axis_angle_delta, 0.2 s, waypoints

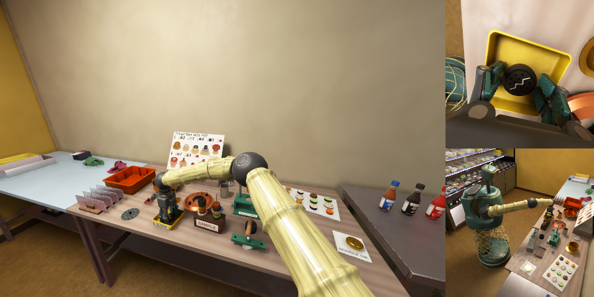R 827 234 825, 1 -1 -100, 90 -43 1, 69. Base. Camera 143 -8 1452, 94 -8 -32, -8 -100 0

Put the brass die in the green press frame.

position: -0.1 0.0 2.7; rotation: -0.28 -0.95 0.14 0.1; gripper: 7.4
base: 0.0 0.0 0.0
